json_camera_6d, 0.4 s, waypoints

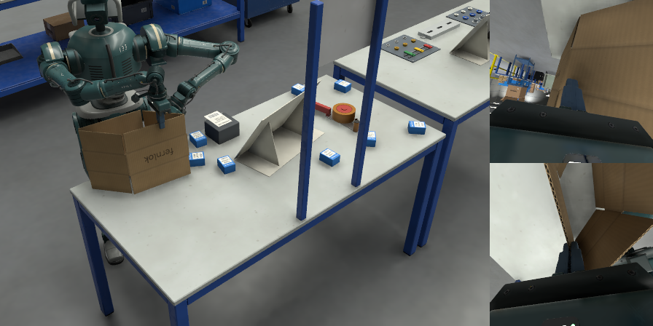R -321 -147 2168, 1 80 60, -52 -51 69, 2. L -368 -136 2313, -61 79 -8, 66 45 -60, 0. Base. Camera 1468, -1 -80 -60
{"right": {"position": [-0.321, -0.147, 2.168], "rotation": [-0.853, 0.316, -0.415, -0.521, -0.508, 0.686], "gripper": 0.002}, "left": {"position": [-0.368, -0.136, 2.313], "rotation": [0.434, 0.422, 0.796, 0.662, 0.450, -0.599], "gripper": 0.000}, "base": [0.000, 0.000, 0.000]}

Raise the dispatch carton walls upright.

{"right": {"position": [-0.324, -0.139, 2.159], "rotation": [-0.855, 0.325, -0.403, -0.518, -0.510, 0.687], "gripper": 0.001}, "left": {"position": [-0.370, -0.134, 2.311], "rotation": [0.434, 0.422, 0.796, 0.661, 0.450, -0.600], "gripper": 0.000}, "base": [0.000, 0.000, 0.000]}
